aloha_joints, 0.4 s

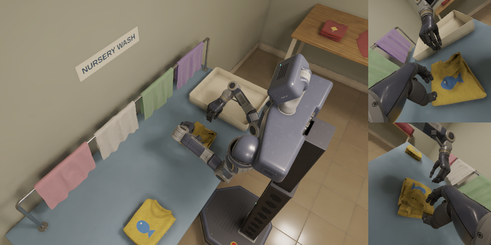R joints 12 13 19 84 50 -105 -94, 417 -201 906, 8 28 -96, 27 92 29, 31, tips 15 23 124, 24 70 125, 7 70 125, -10 40 66, -22 39 60. L joints -39 21 36 82 31 -84 -71, 463 -12 913, 4 -14 -99, -26 95 -15, 31, tips 15 -23 124, 23 -69 125, 6 -70 125, -10 -40 66, -22 -39 60. Torso joints 698. Base. Camera -16 781 2218, 34 -51 -79, -82 -58 3
[-0.680, 0.366, 0.621, 1.438, 0.537, -1.458, -1.232, 0.32, 0.015, -0.023, 0.124, 0.023, -0.069, 0.125, 0.006, -0.070, 0.125, -0.010, -0.040, 0.066, -0.022, -0.039, 0.060, 0.205, 0.221, 0.329, 1.467, 0.870, -1.833, -1.634, 0.33, 0.015, 0.023, 0.124, 0.024, 0.070, 0.125, 0.007, 0.070, 0.125, -0.010, 0.040, 0.066, -0.022, 0.039, 0.060, 0.698, 0.000, 0.000, 0.000]

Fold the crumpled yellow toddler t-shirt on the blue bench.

[-0.615, 0.291, 0.666, 1.464, 0.658, -1.501, -1.349, 0.33, 0.015, -0.023, 0.124, 0.023, -0.070, 0.125, 0.006, -0.069, 0.125, -0.010, -0.040, 0.066, -0.021, -0.039, 0.060, 0.192, 0.250, 0.314, 1.425, 0.851, -1.806, -1.636, 0.33, 0.015, 0.023, 0.124, 0.024, 0.070, 0.125, 0.007, 0.070, 0.125, -0.010, 0.040, 0.066, -0.021, 0.040, 0.059, 0.698, 0.000, 0.000, 0.000]
